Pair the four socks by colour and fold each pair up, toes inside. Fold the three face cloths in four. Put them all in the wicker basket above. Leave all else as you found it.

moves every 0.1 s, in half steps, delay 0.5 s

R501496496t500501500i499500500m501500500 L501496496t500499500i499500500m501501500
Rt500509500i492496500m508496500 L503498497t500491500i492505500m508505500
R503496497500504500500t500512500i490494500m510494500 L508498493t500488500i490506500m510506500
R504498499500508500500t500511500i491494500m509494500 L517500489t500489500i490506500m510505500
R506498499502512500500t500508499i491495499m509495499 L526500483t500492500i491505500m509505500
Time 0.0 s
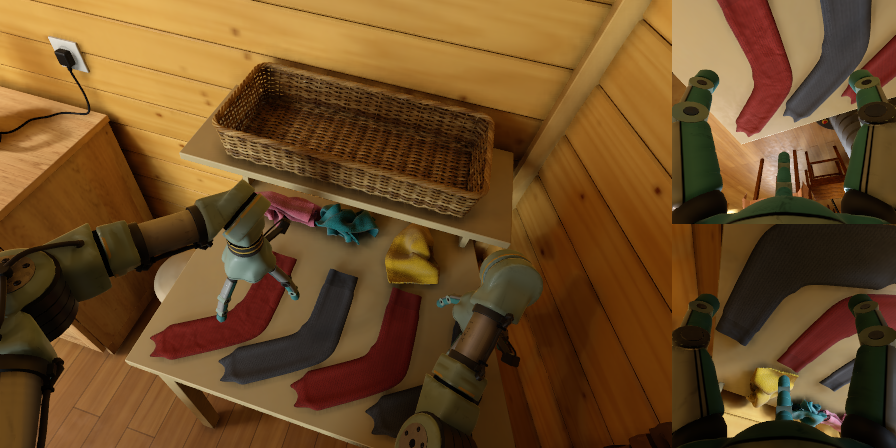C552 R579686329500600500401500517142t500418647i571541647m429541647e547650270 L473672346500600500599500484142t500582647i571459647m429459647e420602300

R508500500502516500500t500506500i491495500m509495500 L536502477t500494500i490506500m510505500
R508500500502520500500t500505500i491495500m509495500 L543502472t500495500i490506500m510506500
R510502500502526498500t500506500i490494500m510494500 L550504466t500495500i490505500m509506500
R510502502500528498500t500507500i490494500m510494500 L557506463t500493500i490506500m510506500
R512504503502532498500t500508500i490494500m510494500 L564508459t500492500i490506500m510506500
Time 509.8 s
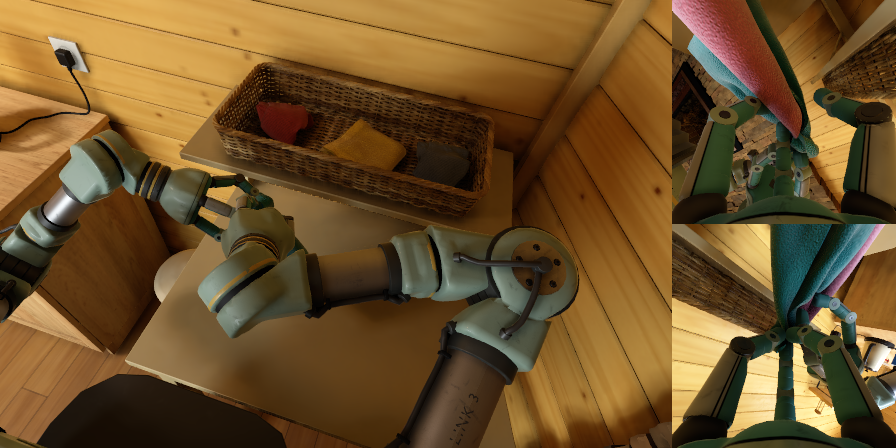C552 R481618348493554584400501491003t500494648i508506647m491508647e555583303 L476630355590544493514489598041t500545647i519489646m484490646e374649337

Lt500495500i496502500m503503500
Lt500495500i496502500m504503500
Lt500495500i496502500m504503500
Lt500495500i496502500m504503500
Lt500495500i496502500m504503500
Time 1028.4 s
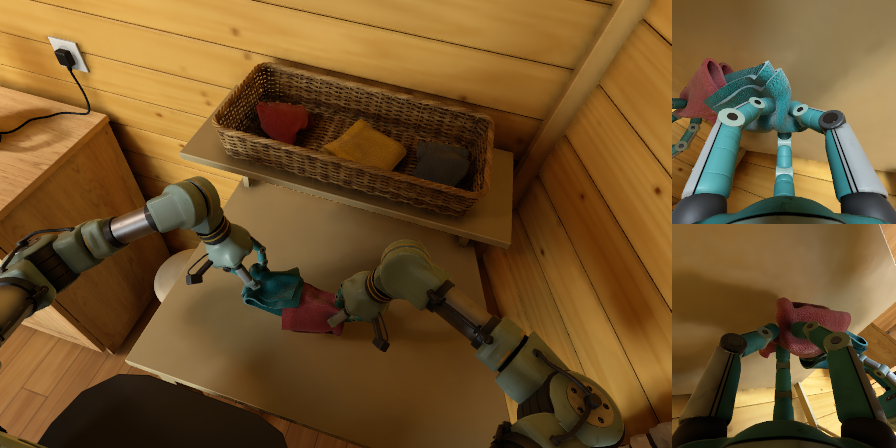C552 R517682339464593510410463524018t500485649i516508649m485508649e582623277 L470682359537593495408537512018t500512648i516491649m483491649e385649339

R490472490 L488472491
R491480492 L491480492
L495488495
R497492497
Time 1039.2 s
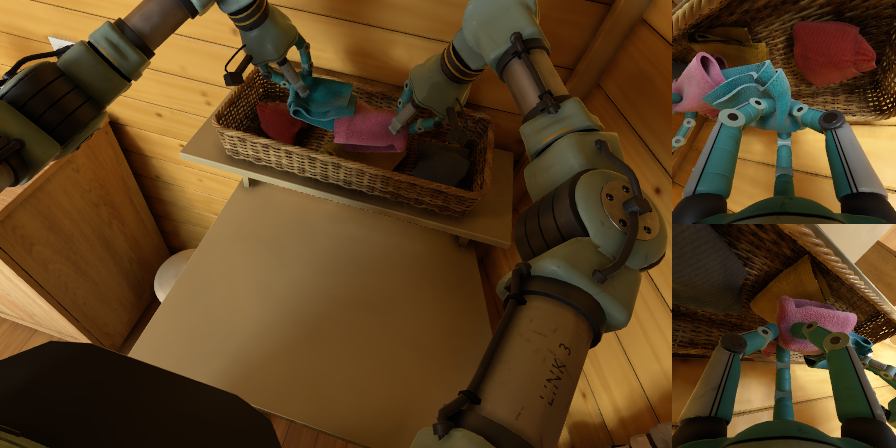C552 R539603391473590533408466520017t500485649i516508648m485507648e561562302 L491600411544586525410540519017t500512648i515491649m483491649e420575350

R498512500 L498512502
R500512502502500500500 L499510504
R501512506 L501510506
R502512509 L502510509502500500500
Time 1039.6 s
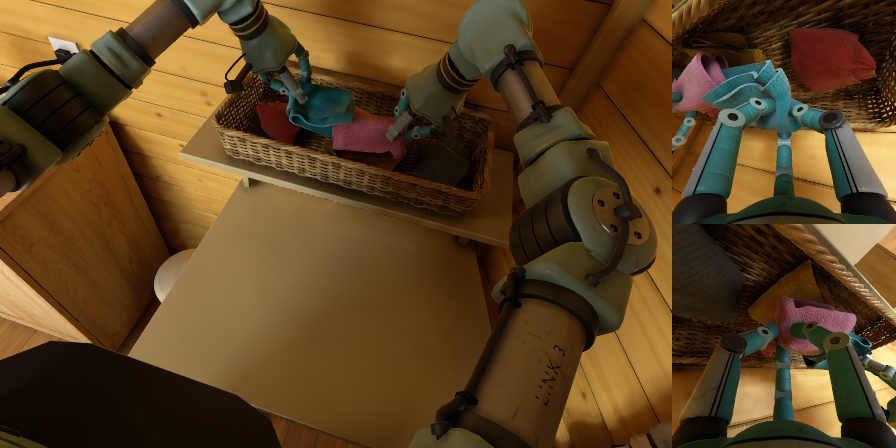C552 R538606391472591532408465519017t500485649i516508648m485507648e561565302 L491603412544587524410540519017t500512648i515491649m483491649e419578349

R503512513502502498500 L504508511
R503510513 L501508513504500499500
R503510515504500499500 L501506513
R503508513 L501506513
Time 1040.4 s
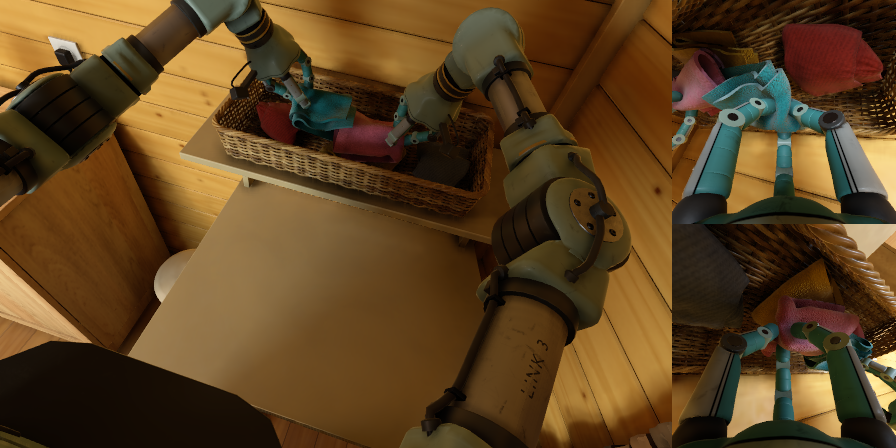C552 R539612395473590533408465519017t500485649i516508648m485507648e558568304 L492608415544586525410540519017t500512648i515491649m483491649e422579349

R499500504 L498500500
L498498498
hold
hold
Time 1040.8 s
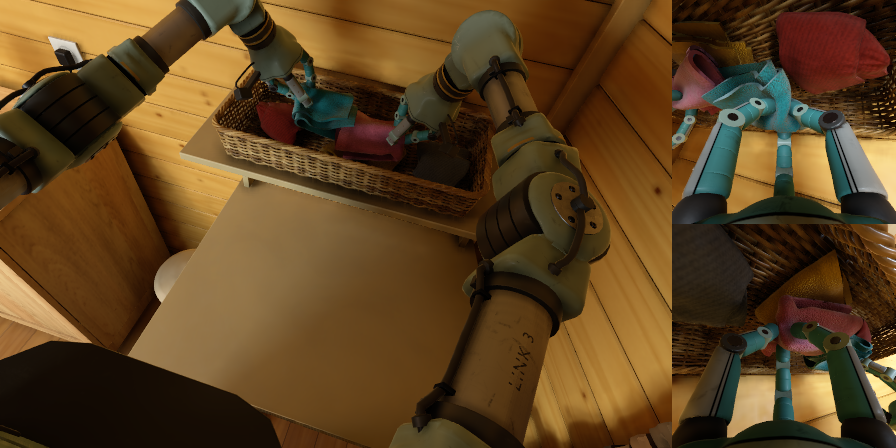C552 R540613398473590534408466519017t500485649i516508648m485507648e555568306 L493609418544586526410540519017t500512648i515491649m483491649e424578348

hold
hold
hold
R497496493 L495496493
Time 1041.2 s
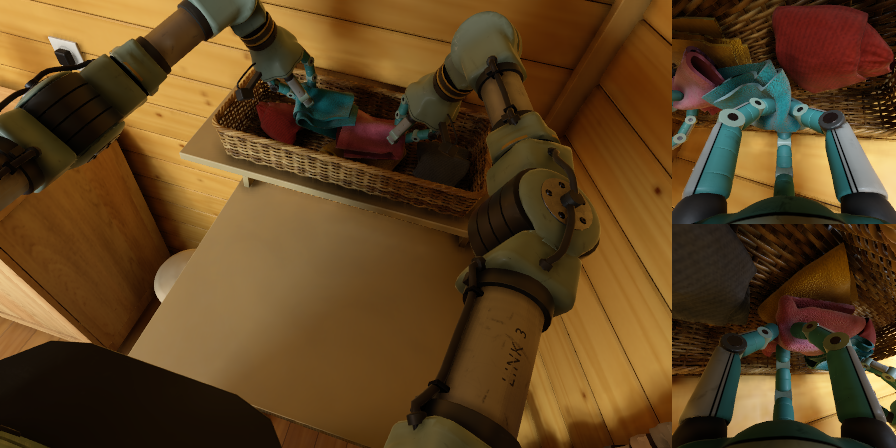C552 R541614399473590535408465519017t500485649i515508648m485507648e553568308 L493610419545585527411541520017t500512648i515491649m483491649e425577348

R498496491
L495496493
hold
L497496493
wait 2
R497498493 L497498493
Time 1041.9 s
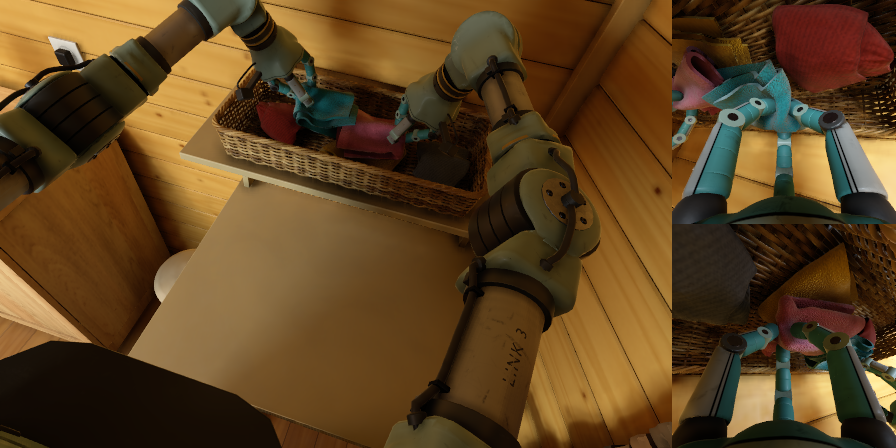C552 R541614399474590535408466519017t500485649i515508648m485507648e553568307 L493610419545585527411541520017t500512648i515491649m483491649e425577348

R497500493 L498500491500500500500
R498504491498500500500 L496504489498500502500
R498506491498498502500 L494508489
R496510489496498501500 L495512487496500501500
R496512489 L495514487496500501500
R497514487496500501500 L495514487496502501500
R497514487 L497514485496502501500
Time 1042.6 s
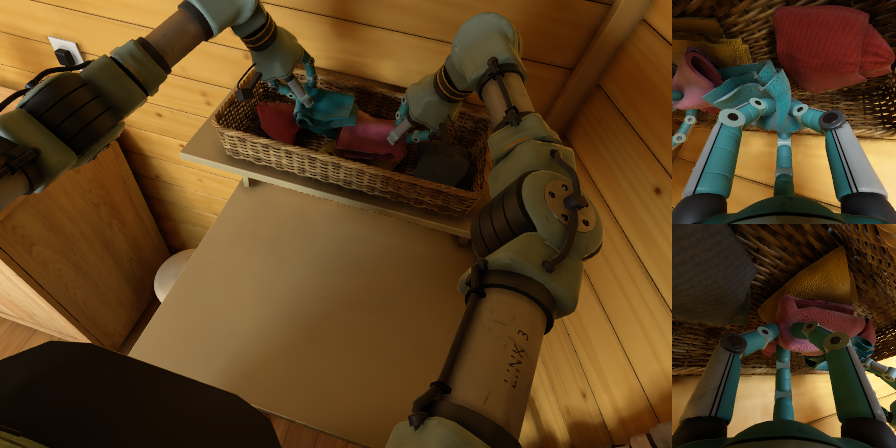C552 R541614399474590535408466519017t500485649i515508648m485507648e554568307 L493610419545585527411540520017t500512648i515491649m483491649e425578348

R499512487496500501500 L497512485496502501500
R498510489 L497510487496500501500
R498506489 L496508489496500501500
R496504491
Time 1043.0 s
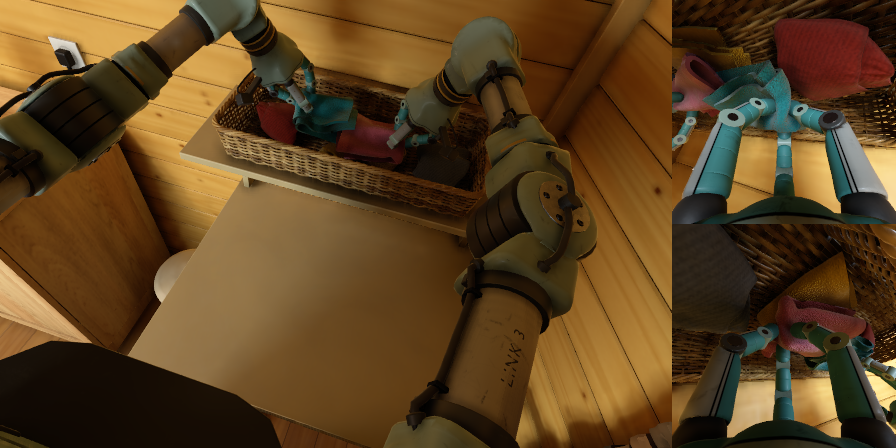C552 R541616398473590533408465519017t500485649i515508648m485507648e553569308 L493613418544586525410540519017t500512648i515491649m483491649e425579348

L496502491
hold
hold
hold
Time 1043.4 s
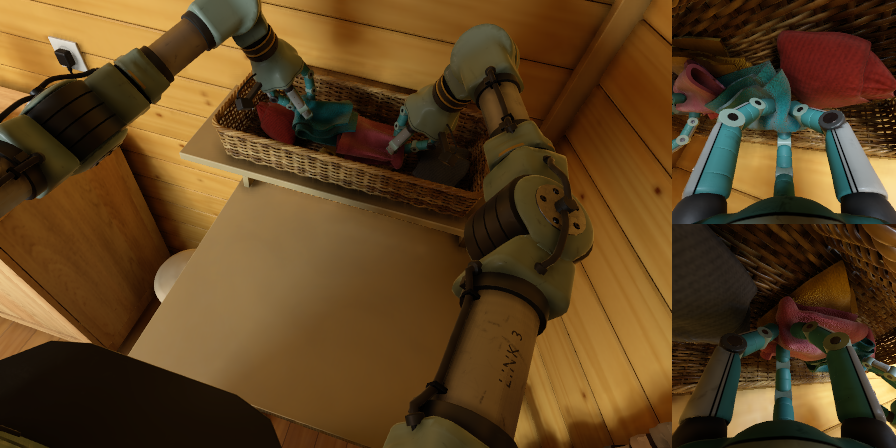C552 R541619397472591531408465520017t500485649i515508648m485507648e553571308 L493615416543587522410540518017t500512648i515491649m483491649e425580348

hold
hold
Rt500494497i509506498m491507498
Rt500493497
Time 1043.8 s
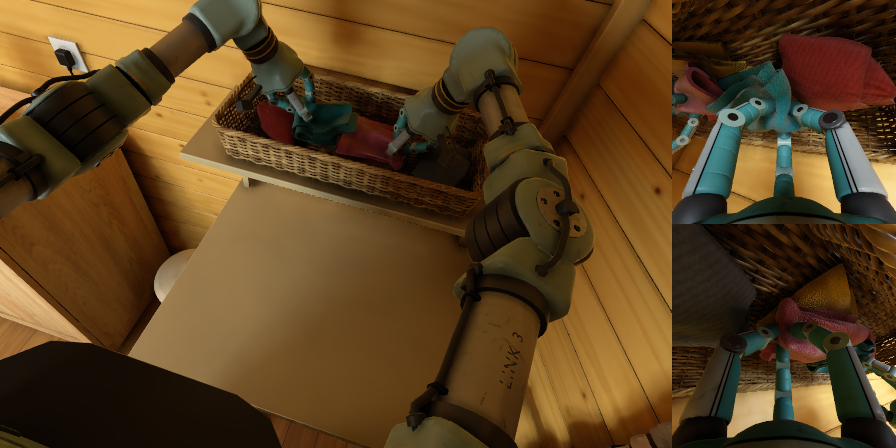C552 R541620397472591531408465520017t500485649i515508648m485507648e553571307 L493616416543588521410540518017t500512648i515491649m483491649e425580348

Ri510506499m491507499
Ri514508500m487508500
Ri515508500m486508500
Ri512507500m487508500
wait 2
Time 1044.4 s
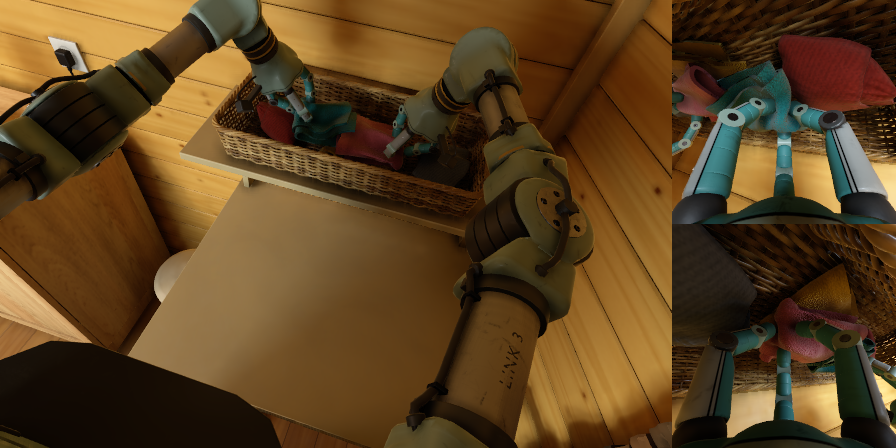C552 R541620397472591531408465520031t500479647i522513647m478512647e553571307 L493616416543588521410540518017t500512648i515491649m483491649e425580348

hold
hold
Lt500507498i508496498m493495498
Lt500513498i509495498m491494498
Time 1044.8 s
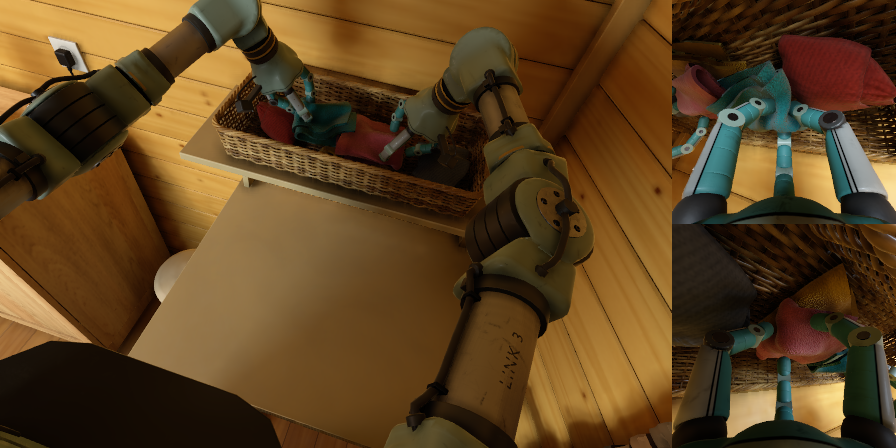C552 R541620397472591531408465520055t500478646i537521647m464521647e553571307 L493616416543588521410540518017t500512648i515491649m483491649e425580348

Lt500513499i509495498m491494498
Li513493500m488493499
Li514492500m487492499
Li513492500m488493500
hold
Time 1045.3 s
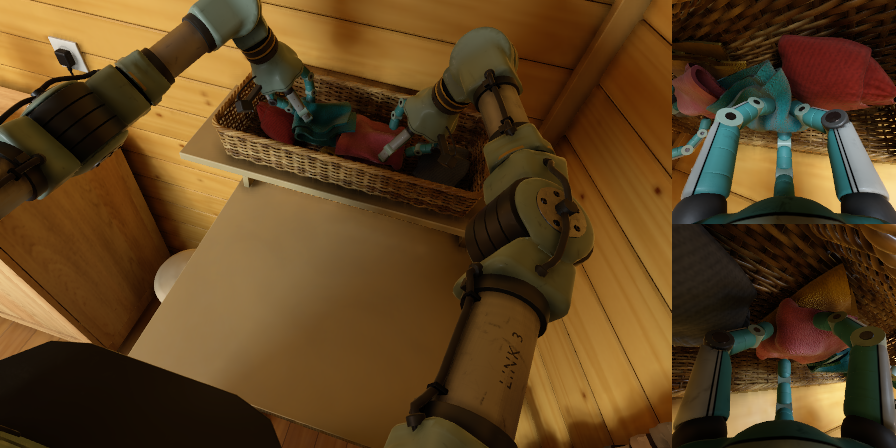C552 R541620397472591531408465520058t500478646i538522647m462523647e553571307 L493616416543588521410540518024t500515647i518489648m480489648e425580348

hold
hold
hold
hold
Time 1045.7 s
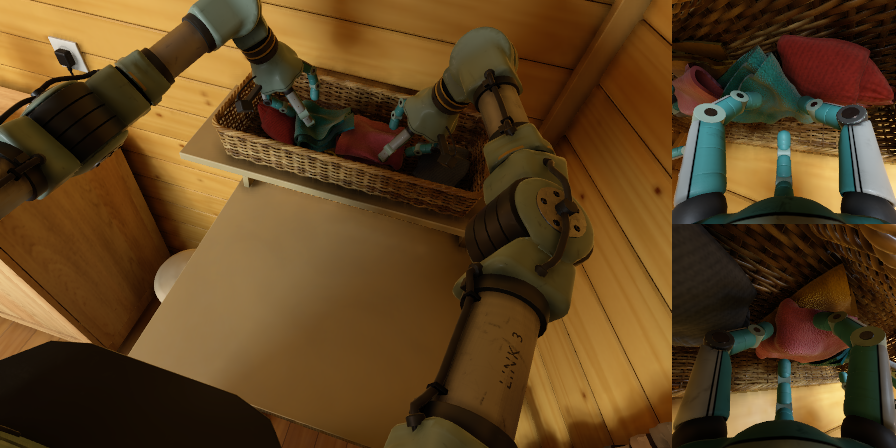C552 R541620397472591531408465520058t500478646i538522647m462523647e553571307 L493616416543588521410540518053t500526647i533481647m466480647e425580348

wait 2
R499492494t500482500i497498500m503498500 L495492495t500515500i497502500m503502500
R499486494t500473500i504502500m496502500 L495484495t500524500i505498500m495497500
R502474492t500469500i512507500m488506500 L493474494t500528500i512493500m488493500
R502466492t500480500m488507500 L491466494t500519499
R502460490 L489460494
R502456490 L489456494
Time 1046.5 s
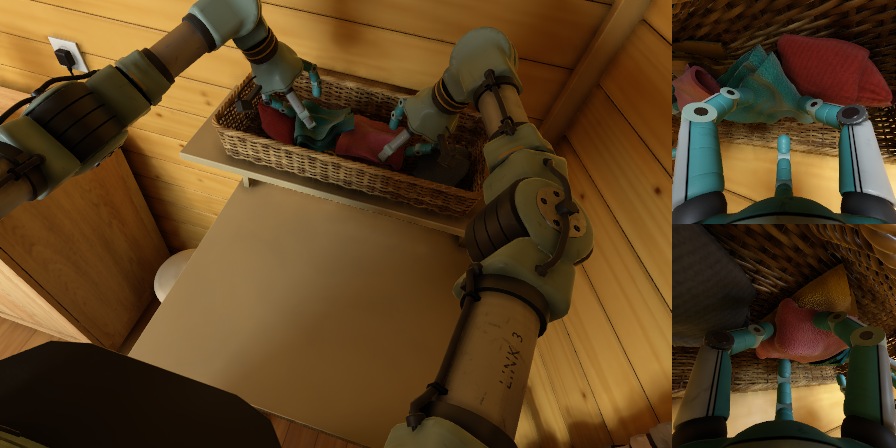C552 R541620397472591531408465520059t500477646i538522647m462522647e553571307 L493616416543588521410540518062t500527647i539477647m461478647e425580348

R503452488498500500500 L490452492500500502500
R501448488498500498500 L490450490
R499444485 L490446488499500504500
R499442484499500496500e491460504 L491444484501500504500
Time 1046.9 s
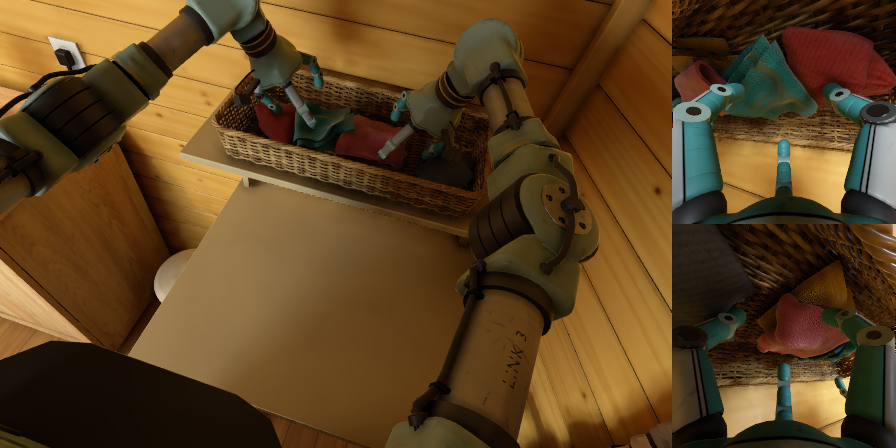C552 R541616396472591531408465520095t500444647i548528647m452528647e554570307 L492613416543588521410540518096t500556647i548472647m451472647e425579348

R500440482499500494500 L490444481501500506500
R498444479498500491500 L490446479500498508500
R495446476496500491500 L489452477498498510500
R493450474493502492500 L490454471498500510500
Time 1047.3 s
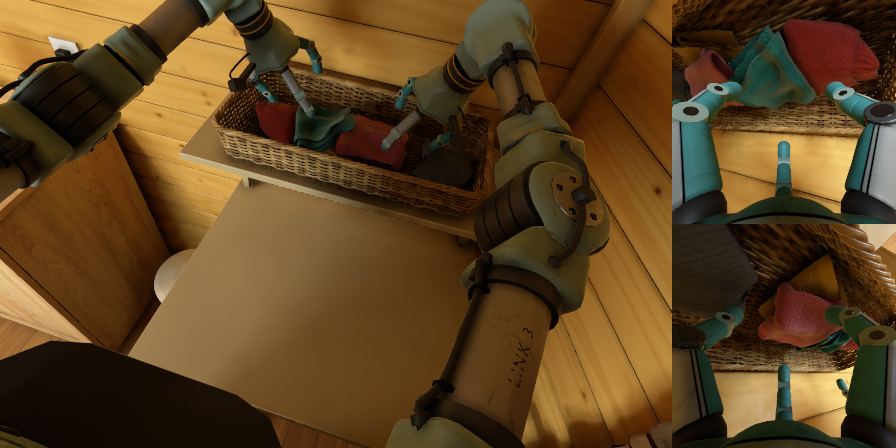C552 R542609396473591530408466520099t500442647i550529647m450529647e554566307 L491605415542588521410539518100t500558646i550471647m450471647e425575349

R491454467491500492500 L488458463496500511500
R488454463490500492500 L487458456493500513500
R487456458490500490500 L486460452490500516500
R487458456490500490500 L487462448490500516500
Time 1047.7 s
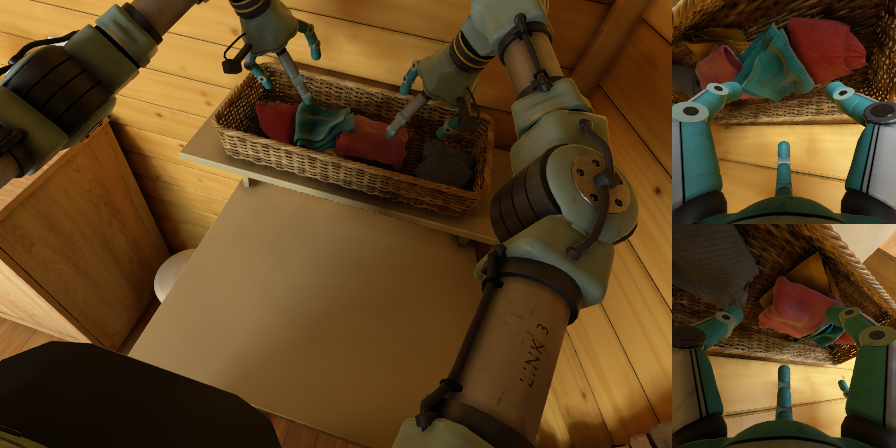C552 R543600393476593529407469520099t500442647i550529647m450529647e555559306 L490597413539590521408535517100t500558646i550471647m450471647e425570349

R489464457490500490500 L489466448491500514500
R488466461490500492500 L489472455493500513500
R491474467 L490478463494500511500
R493480476495500495500 L491484474
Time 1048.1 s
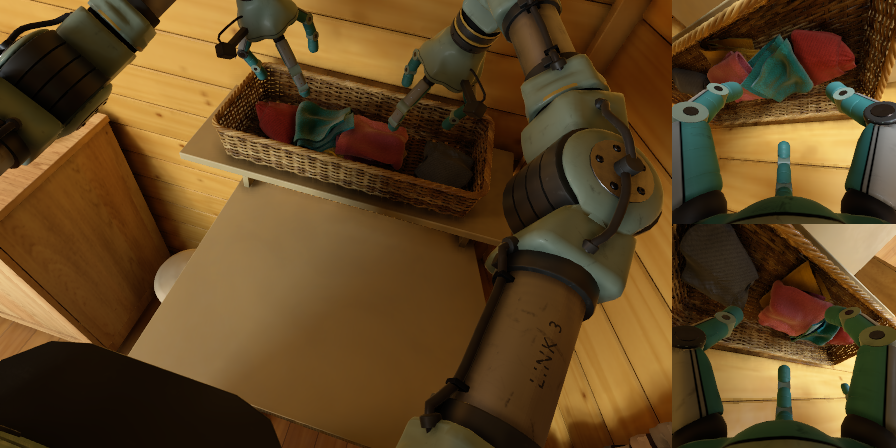C552 R542592389480595525406475522099t500442647i550529647m450529647e556554305 L488590408533593519406530516100t500558646i550471647m450471647e425565349

L492490482497500505500
hold
hold
hold
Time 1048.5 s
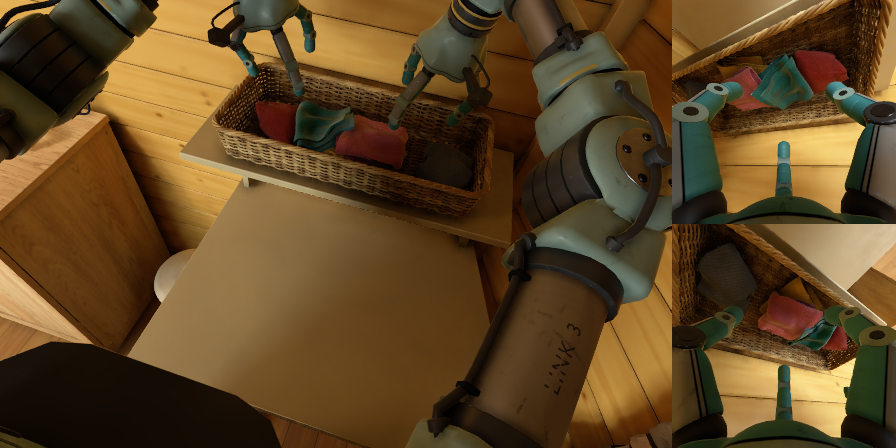C552 R540587382486597520405481523099t500442647i550529647m450529647e557549303 L487585401525596515404522515100t500558646i550471647m450471647e426561348

hold
hold
R495496497
hold
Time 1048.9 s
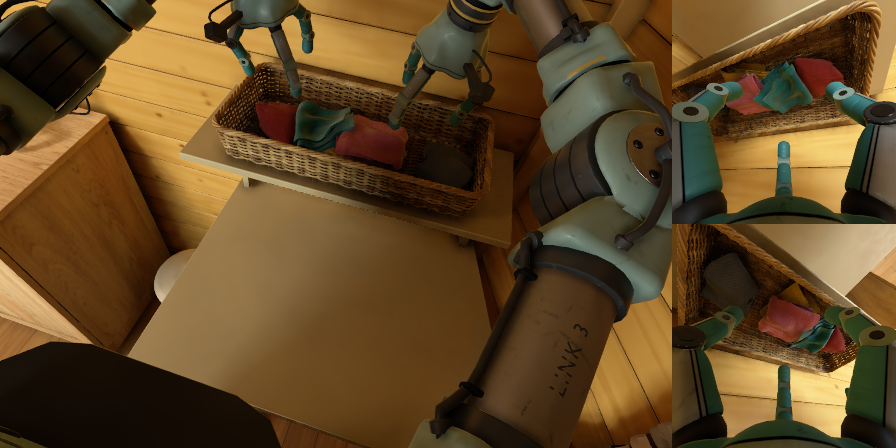C552 R540585380487598518404483524099t500442647i550529647m450529647e558547302 L486584398522597513403520515100t500558646i550471647m450471647e426559348

hold
R497498497
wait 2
L499498496500498498500t500489500i493504499m506504499
L502498498501496494500t500486500i490506499m509505499
L508502502502490490500i490506500m510506500
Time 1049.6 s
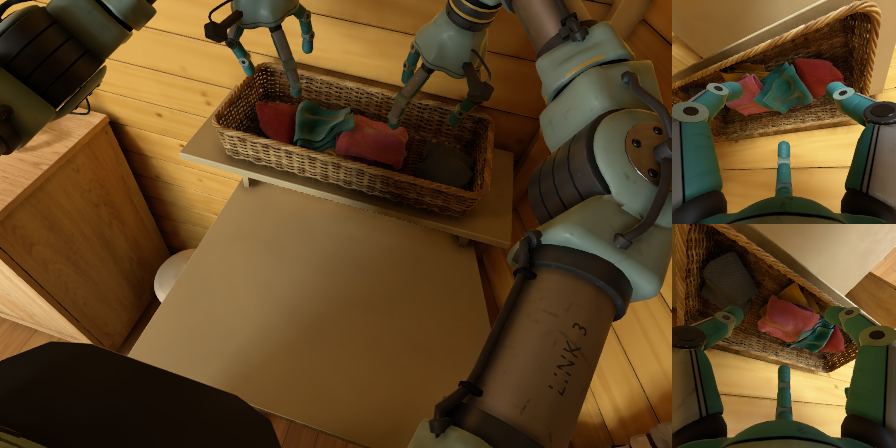C552 R540585380487598518404483524099t500442647i550529647m450529647e558547302 L486584398522597513403520515100t500558646i550471647m450471647e426559348

L513504505501486486500t500490500i489506500m511506500
L519508508502482482500t500489500i490506500m510506500
L523510509503480478500t500489500i490506500m510506500
L528512512504476474500t500488500i490506500m510506500
L532514513504474472500t500495500i492505500m509505500
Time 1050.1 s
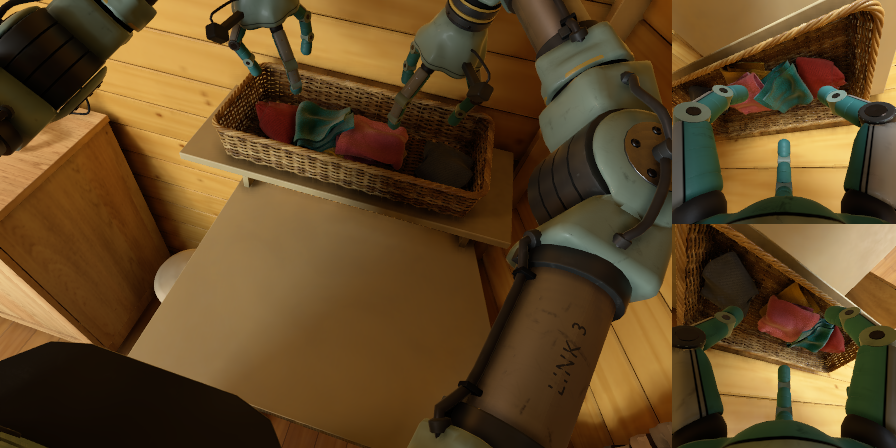C552 R540585380487598518404483524099t500442647i550529647m450529647e558547302 L486584399523596513403521514082t500547646i543475646m456475646e426559348

L535516516502472470500t500495500i496502500m504502500
L537518516502470470500t500499500i499500500
L537520518502470470500t500492498i492505497m508505497
L539520517504472470500t500499500i498501500m502501500
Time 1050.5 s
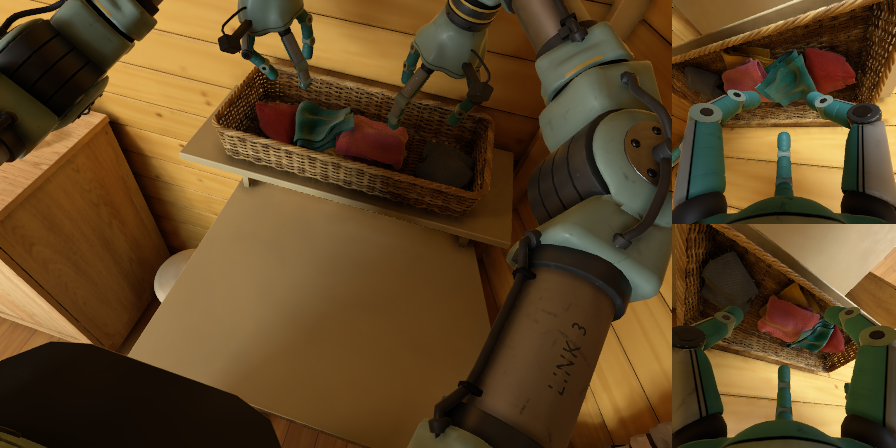C552 R540585380487598518404483524099t500442647i550529647m450529647e558547302 L490586401531594517405531504056t500534647i531482646m468482647e425562349

L539522517504474472500t500494498i493505497m508505497
L539524517504476474500t500503501i502499501m498499501
L537524516503478476500
L534526513502480480500
